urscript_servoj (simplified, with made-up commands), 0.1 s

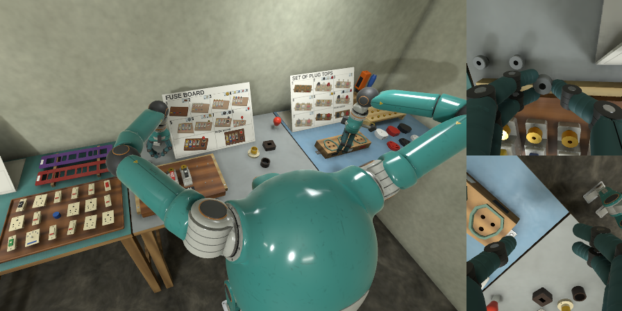R joints 33 120 -33 122 -68 71 66, 302 -443 172, 1 -1 -100, -74 67 -1, 63, tips 0 -40 145, 12 39 147, -12 40 147. L joints 82 53 -73 68 -98 87 -63, 576 308 71, 2 14 -99, -9 -99 -15, 12, tips 0 16 145, 12 -14 146, -12 -12 146. Torso joints 484. Base. Camera -220 305 856, 63 -28 -72, -35 -93 6
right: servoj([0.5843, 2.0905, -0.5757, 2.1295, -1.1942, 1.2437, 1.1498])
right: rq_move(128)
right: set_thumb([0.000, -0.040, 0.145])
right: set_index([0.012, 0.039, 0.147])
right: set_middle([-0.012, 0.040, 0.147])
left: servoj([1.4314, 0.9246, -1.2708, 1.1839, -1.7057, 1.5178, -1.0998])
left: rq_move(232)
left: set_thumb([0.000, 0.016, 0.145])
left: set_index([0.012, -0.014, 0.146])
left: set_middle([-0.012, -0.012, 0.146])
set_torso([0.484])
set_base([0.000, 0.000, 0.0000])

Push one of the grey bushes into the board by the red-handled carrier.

right: rq_move(127)
right: set_thumb([0.000, -0.041, 0.145])
left: servoj([1.4355, 1.0794, -1.2435, 1.4934, -1.6782, 1.5566, -1.1066])
left: rq_move(255)
left: set_thumb([0.000, 0.005, 0.141])
left: set_index([0.012, -0.007, 0.144])
left: set_middle([-0.012, -0.005, 0.144])
set_base([0.000, 0.000, 0.0001])
